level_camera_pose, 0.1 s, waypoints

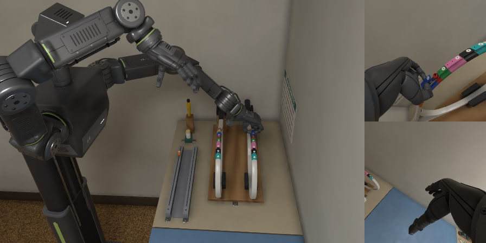R -42 375 720, 0 100 0, 98 0 -22, 81, tips 13 -10 103, 18 89 104, 3 90 105, -11 90 102, -24 88 86. L 233 817 1091, 11 98 14, -99 10 11, 2, tips 15 -28 90, 16 -47 91, 6 -37 52, -9 -36 47, -18 -35 43. Base. Camera 1097, -4 56 83, 100 8 0
R490594430500600500598500478081t500500500i500500500m500500500r500500500l500500500 L558704523511598514401510511002t500500500i500500500m500500500r500500500l500500500 B500500500

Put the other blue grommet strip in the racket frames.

L558706523511598514401510511000t501494498i501506497m500500501r501501500l501501501
